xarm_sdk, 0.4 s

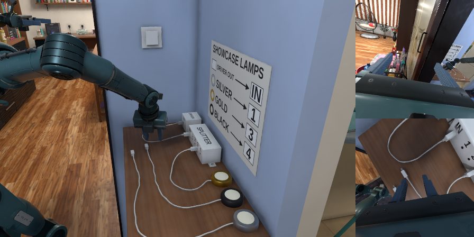R 349 -547 929, 38 13 -91, 32 -95 0, 40. L 539 145 1296, 46 -88 -7, -89 -46 1, 110. Base. Camera -399 -995 1400, 82 38 -42, 42 -91 0
right.set_servo_cartesian([349.2, -547.1, 929.1, -179.8, -23.9, 18.5])
right.set_gripper_position(311)
left.set_servo_cartesian([539.2, 145.1, 1295.6, 169.3, -85.9, -51.7])
left.set_gripper_position(850)
base.move(0.0, 0.0, 0.0)

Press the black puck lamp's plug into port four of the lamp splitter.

right.set_servo_cartesian([340.7, -515.9, 920.9, -179.2, -23.6, 37.2])
left.set_servo_cartesian([539.3, 145.2, 1295.6, 169.4, -85.9, -51.8])
base.move(-0.1, -0.1, 0.0)
